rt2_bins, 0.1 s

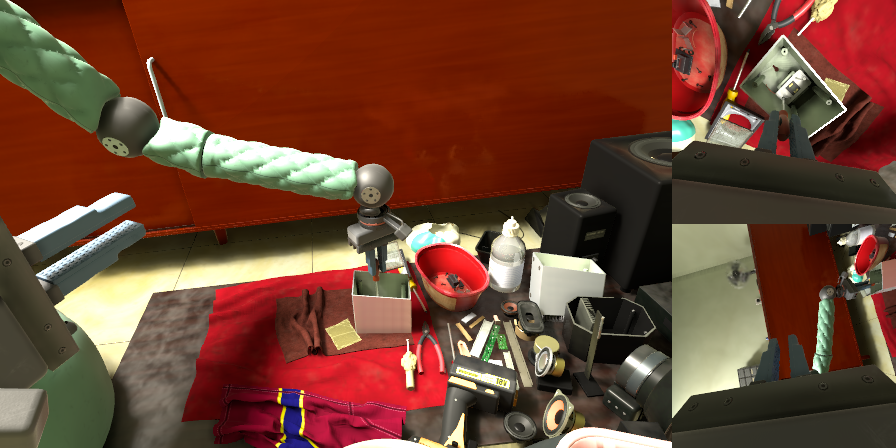R 590 -212 599, 51 86 0, 0 0 -100, 14. L 831 273 147, 0 0 -100, -91 -41 0, 16. Camera 756 -497 749, -1 85 -52, 99 -6 -10

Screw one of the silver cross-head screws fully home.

0 128 128 128 128 128 128 222 129 129 128 128 128 174 240
